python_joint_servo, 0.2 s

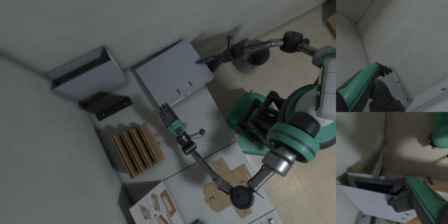R joints 59 23 -56 95 47 -57 -158, 620 66 857, 76 65 -10, -21 9 -97, 0, tips 12 36 125, 20 46 122, 4 48 123, -11 51 120, -27 53 110. L joints 4 87 -19 100 72 45 9, 586 394 950, 89 -31 -33, -31 11 -95, 96, tips 15 9 124, 21 -102 126, 4 -103 126, -13 -104 122, -28 -103 103. Torso joints 182. Base. Camera 491 502 2008, 8 -9 -99, -79 -61 -1
right.servo_j([1.032, 0.395, -0.977, 1.666, 0.812, -0.988, -2.754])
right.gripper.move(0.000)
right.move_thumb(0.012, 0.036, 0.125)
right.move_index(0.020, 0.046, 0.122)
right.move_middle(0.004, 0.048, 0.123)
right.move_ring(-0.011, 0.051, 0.120)
right.move_little(-0.027, 0.053, 0.110)
left.servo_j([0.065, 1.514, -0.334, 1.739, 1.255, 0.779, 0.157])
left.gripper.move(0.096)
left.move_thumb(0.015, 0.009, 0.124)
left.move_index(0.021, -0.102, 0.126)
left.move_middle(0.004, -0.103, 0.126)
left.move_ring(-0.013, -0.104, 0.122)
left.move_little(-0.028, -0.103, 0.103)
torso.move(0.182)
base.move(0.000, 0.000, 0.000)

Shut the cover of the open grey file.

right.servo_j([1.080, 0.353, -0.951, 1.620, 0.897, -1.033, -2.752])
right.move_thumb(0.021, 0.088, 0.092)
right.move_index(0.018, 0.020, 0.104)
right.move_middle(0.006, 0.035, 0.115)
right.move_ring(-0.012, 0.047, 0.118)
right.move_little(-0.027, 0.051, 0.109)
left.servo_j([0.052, 1.488, -0.346, 1.722, 1.228, 0.818, 0.158])
left.move_index(0.021, -0.103, 0.125)
left.move_little(-0.027, -0.103, 0.103)
